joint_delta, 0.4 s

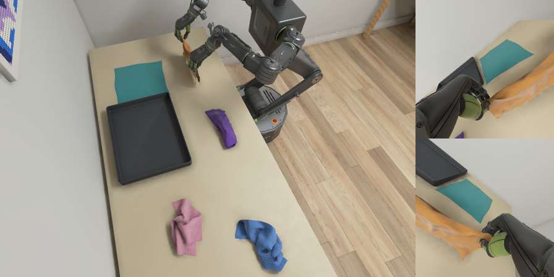R joints 109 42 -98 113 67 -75 77, 512 -126 909, 6 4 -100, 100 0 6, 0, tips 15 46 122, 21 58 125, 4 58 124, -12 54 122, -27 56 109. L joints 105 41 -92 113 65 -78 75, 511 114 913, 7 -4 -100, -100 3 -7, 1, tips 16 -43 122, 20 -59 125, 4 -59 124, -13 -56 122, -27 -58 109. Torso joints 259. Base. Camera 789 1081 1835, -17 -49 -85, -95 33 0

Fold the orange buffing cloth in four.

R499474511420521517447500t501511496i499489496m500498499r500501500l500500500 L509475500420521520447499t501488495i500509497m500502499r500500500l500500500 T499 B500500500
